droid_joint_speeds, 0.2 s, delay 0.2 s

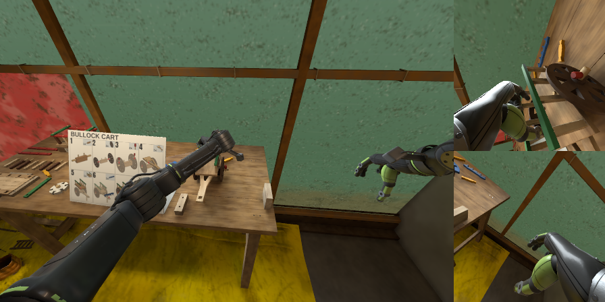R joints 56 75 -39 109 70 -77 28, 482 -391 214, 0 0 -100, 100 0 0, 80, tips 15 -1 124, 23 94 126, 6 94 125, -10 40 66, -22 39 59. L joints 70 6 -61 53 5 -88 26, 682 173 125, 0 63 -77, -100 -3 -3, 41, tips 15 -8 124, 16 -86 126, 6 -43 74, -10 -40 66, -22 -39 59. Torso joints 394. Base. Camera 109 6 581, 81 7 -58, 8 -100 0

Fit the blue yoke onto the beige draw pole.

[-0.02, -0.02, 0.03, -0.10, 0.17, 0.23, -0.69, 0.16, 0.000, 0.000, 0.000, 0.000, 0.000, 0.000, 0.000, 0.000, 0.000, 0.000, 0.000, 0.000, 0.000, 0.000, 0.000, 0.18, -0.14, -0.07, -0.08, 0.14, -0.13, 0.01, 0.57, 0.000, 0.000, 0.000, 0.000, 0.000, 0.000, 0.000, 0.000, 0.000, 0.000, 0.000, 0.000, 0.000, 0.000, 0.000, 0.000, 0.000, 0.000, 0.00]
